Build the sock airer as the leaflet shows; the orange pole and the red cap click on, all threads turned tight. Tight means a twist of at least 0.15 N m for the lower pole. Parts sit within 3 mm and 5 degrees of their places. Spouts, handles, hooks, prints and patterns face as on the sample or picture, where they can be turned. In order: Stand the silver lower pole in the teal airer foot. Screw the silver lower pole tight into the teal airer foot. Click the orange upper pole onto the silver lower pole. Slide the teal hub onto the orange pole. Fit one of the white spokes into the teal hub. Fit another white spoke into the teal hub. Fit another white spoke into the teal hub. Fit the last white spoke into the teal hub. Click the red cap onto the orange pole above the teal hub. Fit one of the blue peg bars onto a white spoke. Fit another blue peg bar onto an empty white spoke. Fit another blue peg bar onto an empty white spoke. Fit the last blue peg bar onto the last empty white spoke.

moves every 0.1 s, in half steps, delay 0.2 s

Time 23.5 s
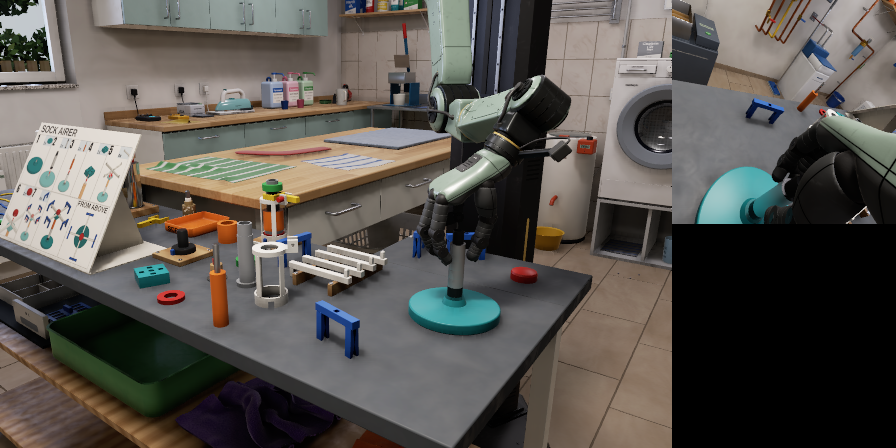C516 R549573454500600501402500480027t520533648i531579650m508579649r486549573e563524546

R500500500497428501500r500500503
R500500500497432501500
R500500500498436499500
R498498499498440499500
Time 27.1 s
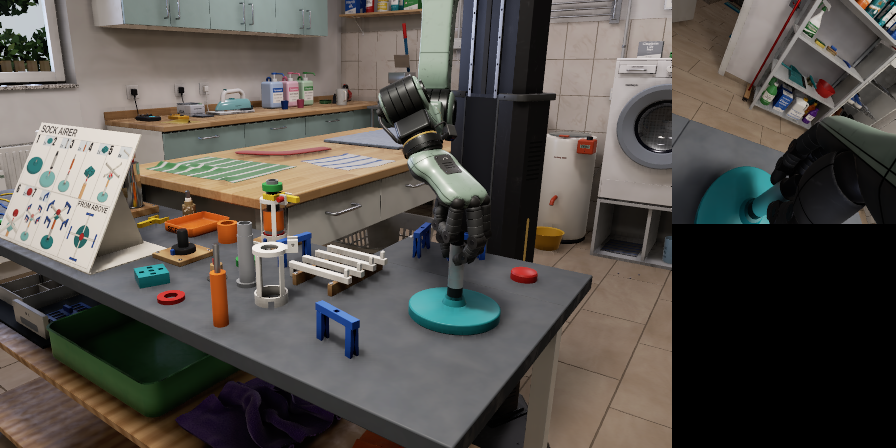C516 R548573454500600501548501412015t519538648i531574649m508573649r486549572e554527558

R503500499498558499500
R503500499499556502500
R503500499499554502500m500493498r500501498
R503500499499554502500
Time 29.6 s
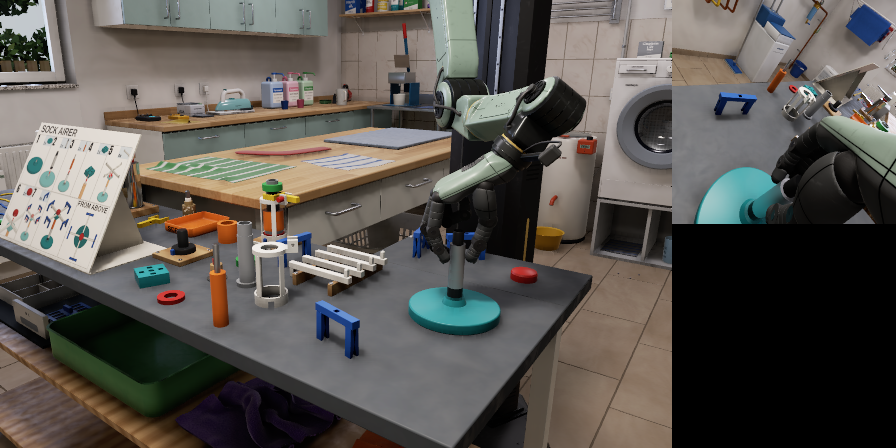C516 R549573454499600500403499523023t519535649i531577649m508576649r486551567e565521536

R499500502500420500500m500501500r500497508
R500498504497414501500m500501500r500498508
R501498503498416499500r500499506
R500500500498422499500r500500504
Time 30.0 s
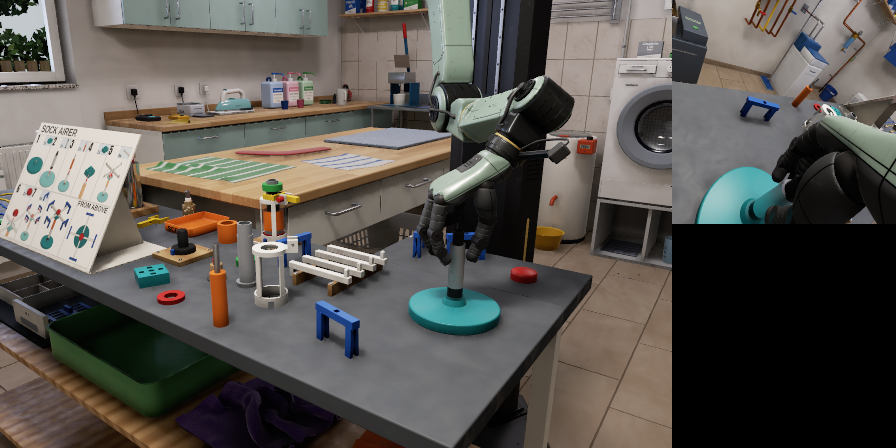C516 R549573454500600501401500487026t519533649i531579649m508579649r486550573e563524546

R498502499498428499500
R500500500498432499500
R499498502498438499500r500500501
R499500502498442499500
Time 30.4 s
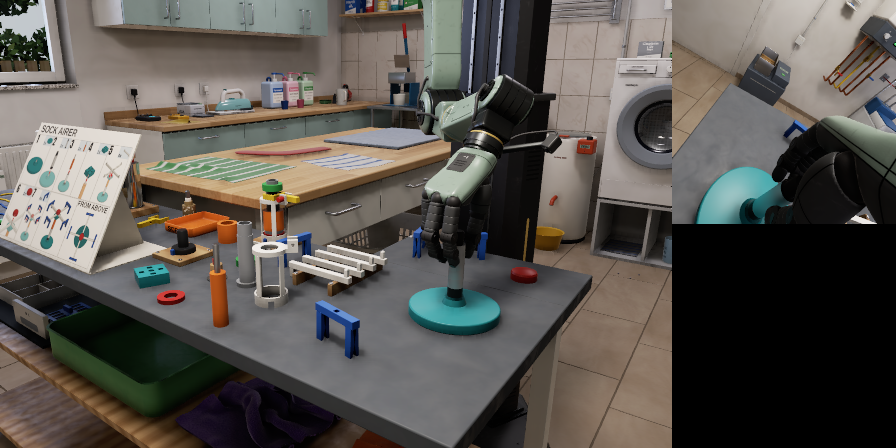C516 R549573454500600501425501433027t519533649i531579649m508579649r486548579e560527562

R500500500498444499500
R500500500498444499500
R498500499498446499500
R498500499500446500500
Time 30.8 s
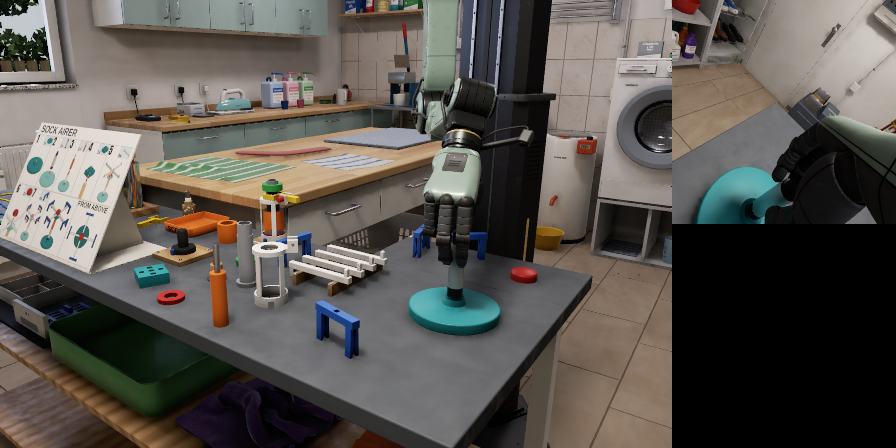C516 R549573454500600500463500407027t519533649i531579649m508579649r486548580e558528569

R499500502500446500500
R499500502500446500500
R500500500500444500500
R499500497501442498500
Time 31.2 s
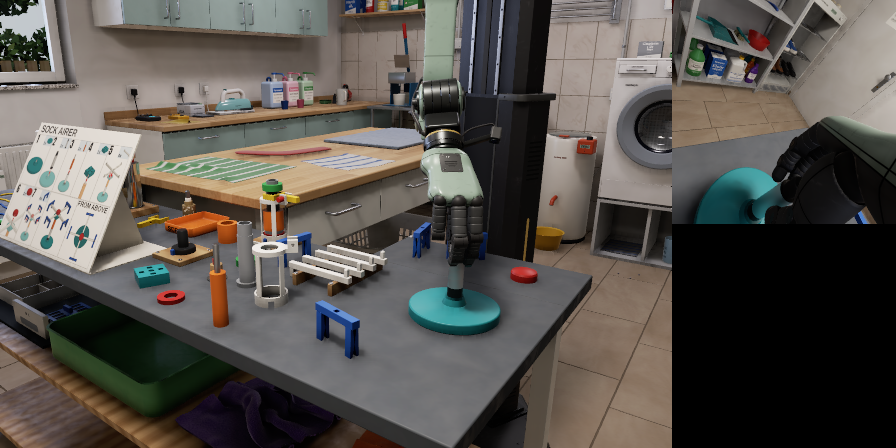C516 R549573454500600500504500400027t519533649i531579649m508579649r486548580e558528568

R498500499501438498500
R500500500500432500500
R500500500500426500500
R498500499502422501500
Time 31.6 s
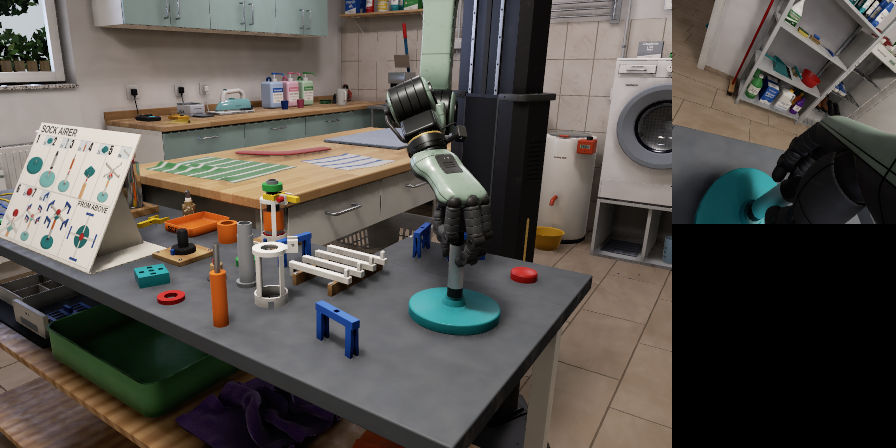C516 R549573454500600500548500412027t519533649i531579649m508579649r486548580e555527560

R498500499502418501500
R500500500502414501500
R500500500502410501500
R500498500502420501500t501503500i500498500m500498500
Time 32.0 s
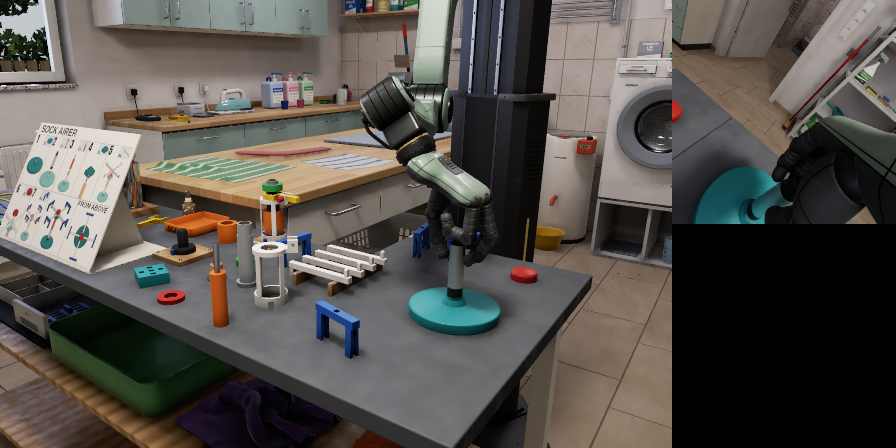C516 R549573454500600499589500454027t519533649i531579650m508579649r486548580e548523545

R500498500504442501500t501505500i500496500m500496500
R500500500504466501500
Rt500501500i500496500m500496500
R500500500500502500500t500499500i500496500m500496500
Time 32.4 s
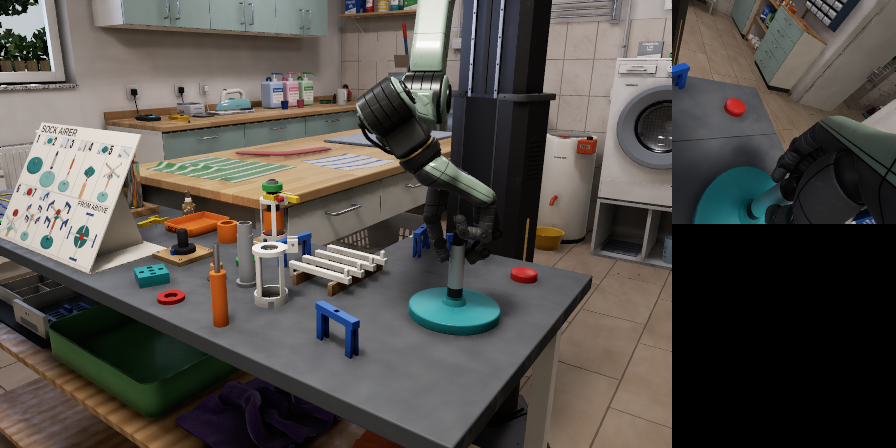C516 R548573454500600499600500510023t519535649i531577650m508577649r486548580e544517528

R500500500500506500500i500496500m500496500
R500500500500524500500t500501500i499500500m500501500
R500500500500558500500t501509498i499498499m500498499r500500499
R499502502500582500500t501516496i499495498m500495498r500500496
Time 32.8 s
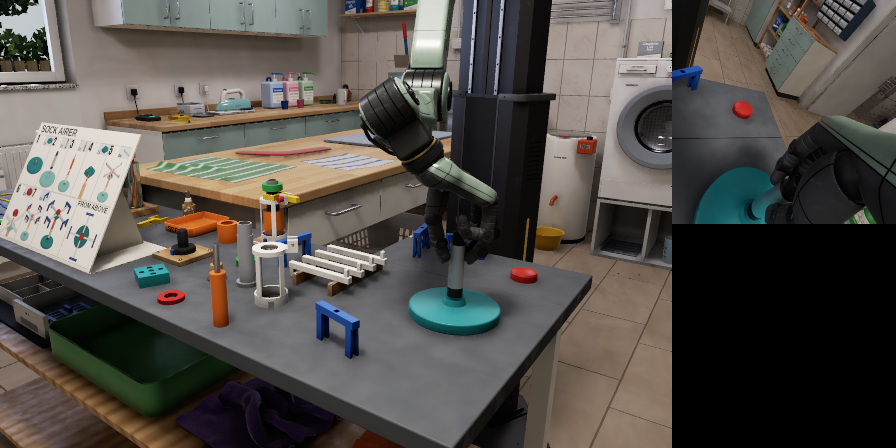C516 R549573454500600500599500514019t520535649i531573650m508573650r486548580e544516527

R499500504500590500500t502520494i499491497m500492497
R501500503500590500500r500500496
R504500501498584499500i498490497m499491496r500500497
R504500501498578499500r500500497
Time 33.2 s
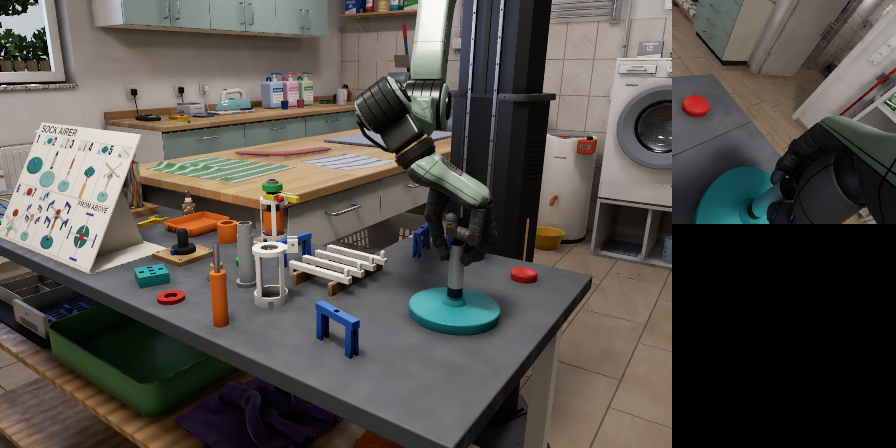C516 R548573454500600500592500460016t518538648i531574650m508573649r486548577e547522542

R502500501500572500500t504518495r500501497
R502500501499566502500m500492497r500501497
R502500501497562501500
R502500501497560501500r500501497
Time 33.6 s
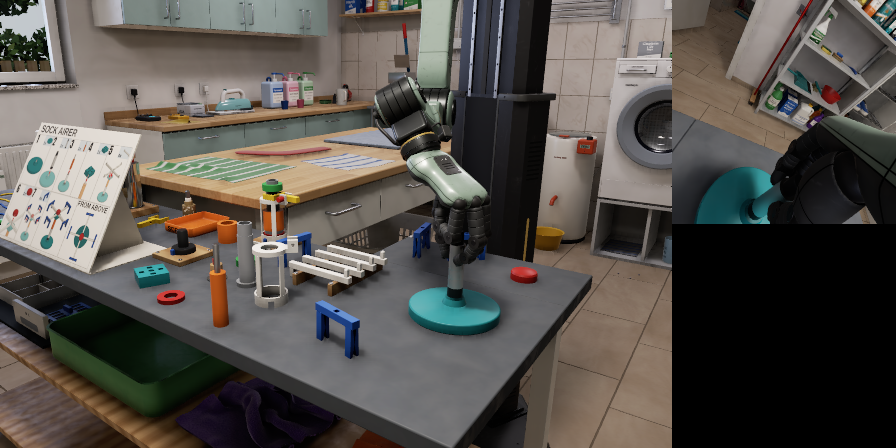C516 R548573454501600501553500415015t518538648i531573650m508572649r486549573e554527558

R502500501499558502500
R503500499500558500500
R503500499500556500500t504518494r500501498
R503500499499556502500
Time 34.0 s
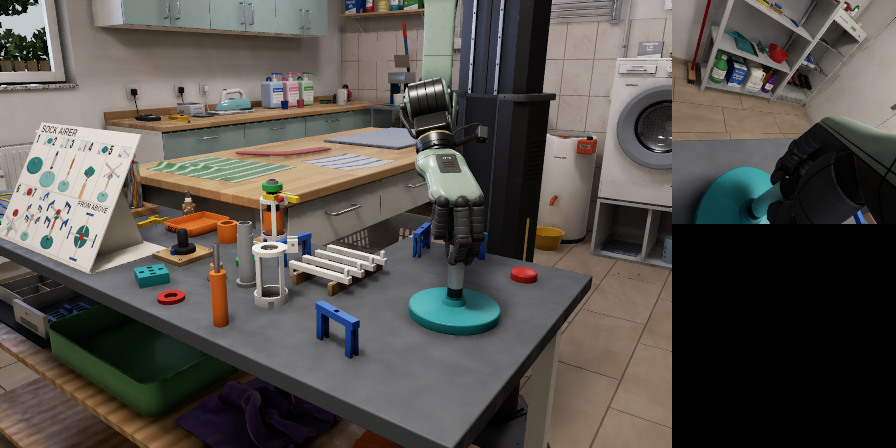C516 R548573454500600500509500400015t518538648i531573650m508572649r486550569e558528568

R503500499499556502500
R503500499499554502500
R503500499500554500500
R503500499502558501500
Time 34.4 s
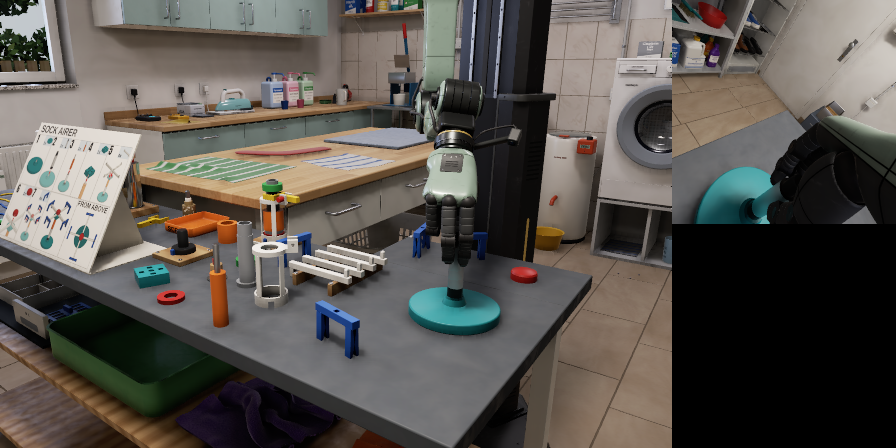C516 R548573455500600500466500406015t518538648i531573650m508572649r486551567e558528570

R503500499502564501500
R503500497502566501500
R501500496502570501500
R501500498502576501500t505518495r500501500
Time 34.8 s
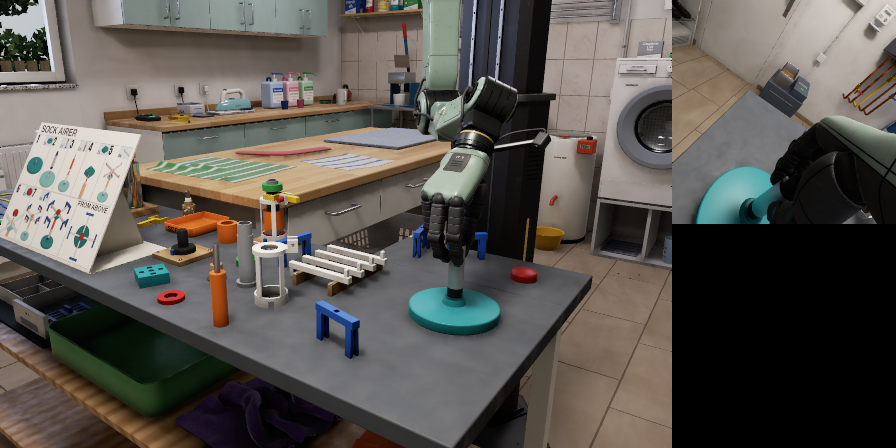C516 R549573455501600500429500430015t519538648i531573650m508572649r486551567e559527564

R501500498502582501500
R501500496502586501500
R501500496502584501500t504515496i498493498m500494498
R501500496502556501500t501506498i499497499m500498499
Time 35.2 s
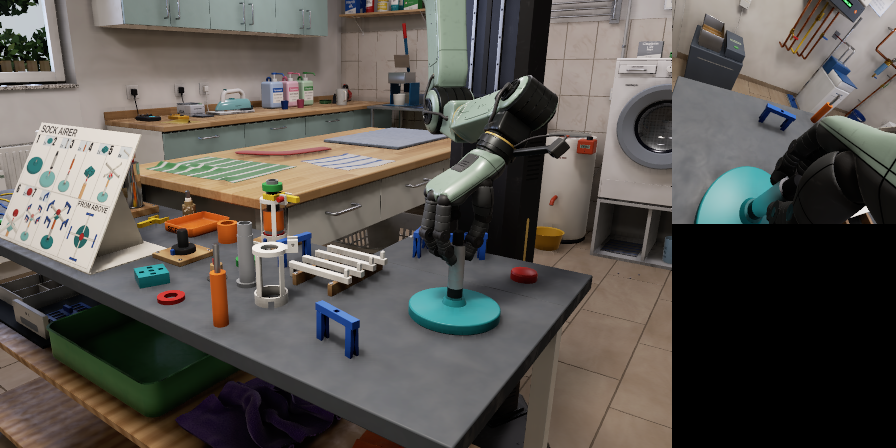C516 R549573455501600499402501480015t519538648i531573650m508572649r486552567e563525550

R501500498502522501500t500499500i501500500m500501500
R501500498502506501500i500501500
Ri500501500m500501500
Rt501500500i500501500m500501500
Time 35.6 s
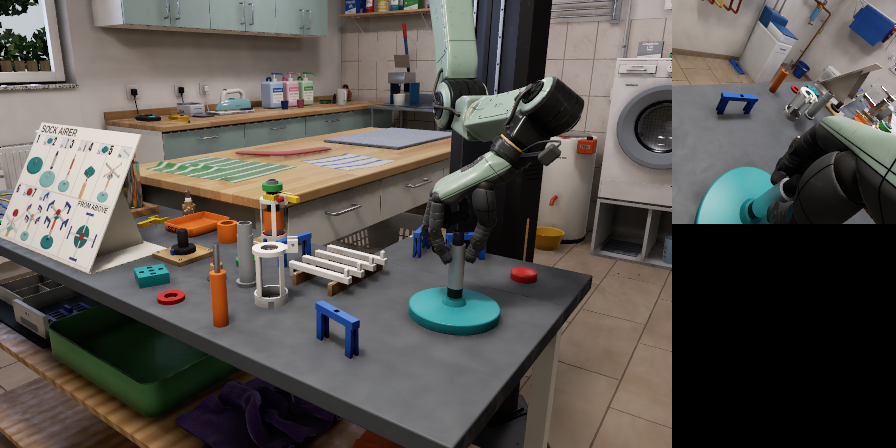C516 R549574454500600499402500522017t518537648i531574650m508573649r486552567e565521537

Rt501498500i500503500m500502500
Rt501496500i500505500m500504500
Ri500503500
R500500500500476500500t500499500r500499501
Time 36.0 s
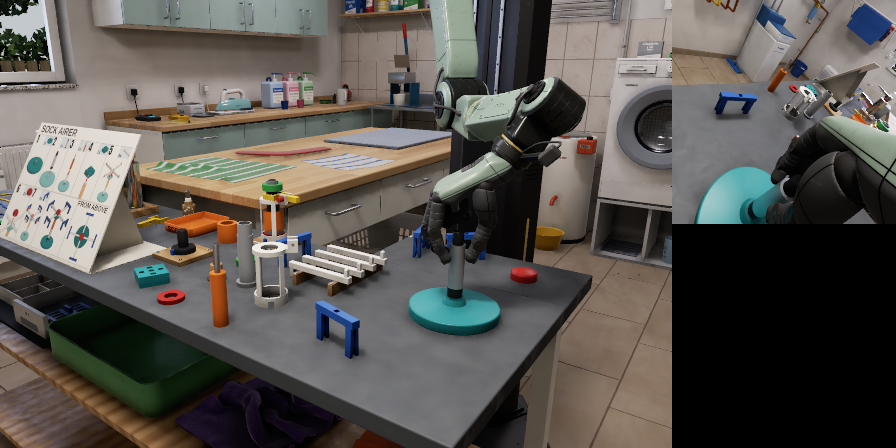C516 R549574454500600500403500522020t519535649i531576650m508575650r486552567e565521536

R500500500500438500500m500502500r500498505
R499498502500418500500r500499506
R499498504498414499500i500501500r500499506
R499500504498416499500r500499506
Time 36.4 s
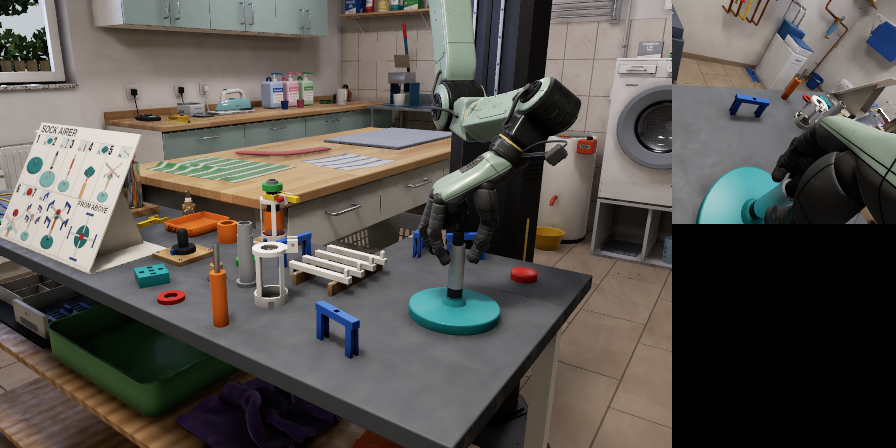C516 R549574454500600500400500500027t519533649i531579650m508578650r486551569e564523542

R499500502498424499500r500499505
R500500500498428499500r500499504
R500500500497432501500
R499500502497438501500
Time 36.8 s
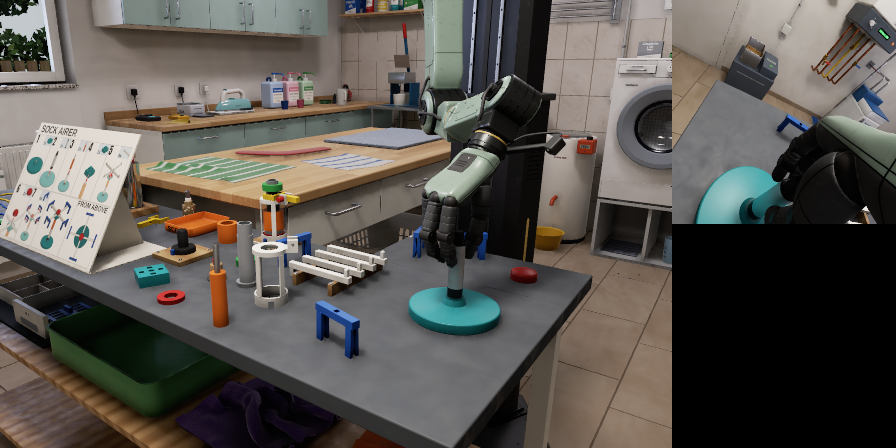C516 R549573454500600501419501442027t519533649i531580650m508579650r486549577e560527560

R499500502498444499500r500500501
R498500499499446497500
R498500499498446499500
R500500500500446500500
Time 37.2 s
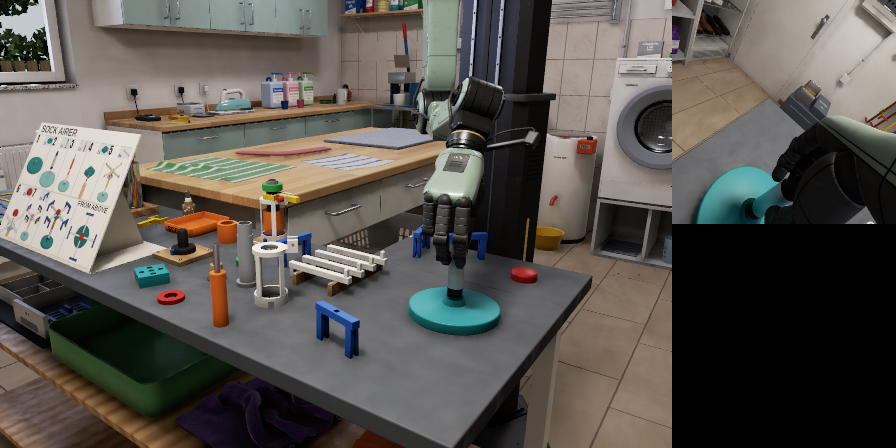C516 R549573454499600500455500411027t519533649i531580650m508579650r486549579e559528569

R499500502500446500500
R499498502500446500500
R500500500500444500500
R498500499501442498500
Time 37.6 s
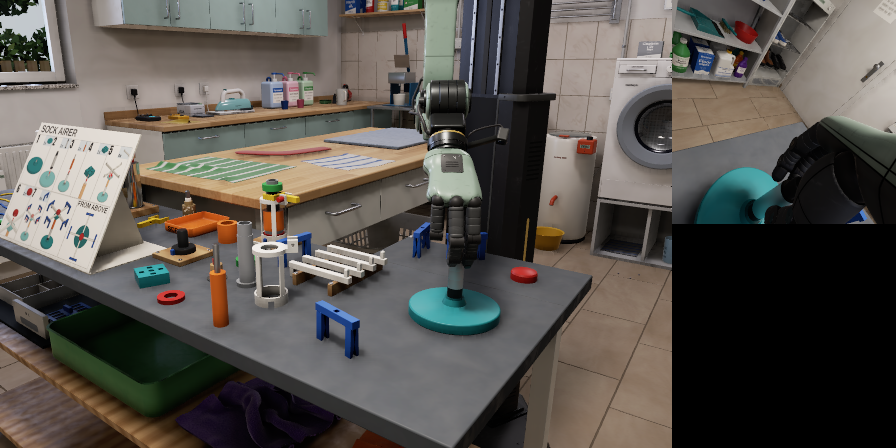C516 R549573454500600500496500400027t519533649i531580650m508579650r486549580e558528569

R498500499501442498500
R498500499500438500500
R500500500500430500500
R500500500502426501500
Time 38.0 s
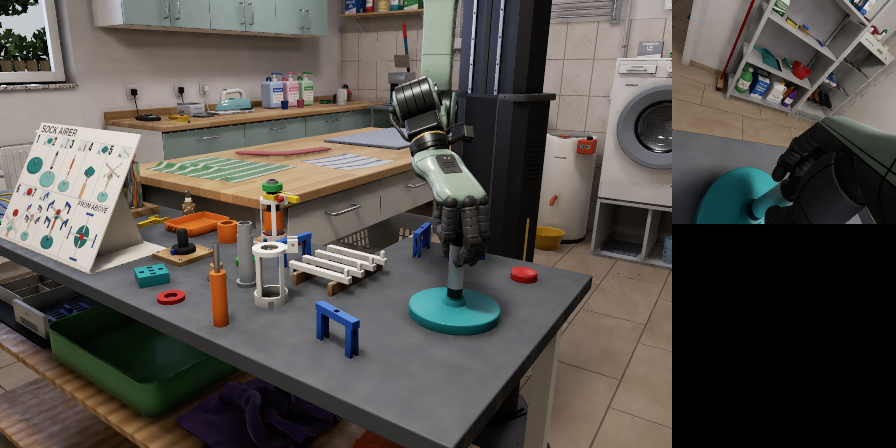C516 R549573454500600500539500408027t519533649i531580650m508579650r486549580e556527563

R498500499502422501500
R498500499503416499500
R498500499503412499500
R500500500502410501500
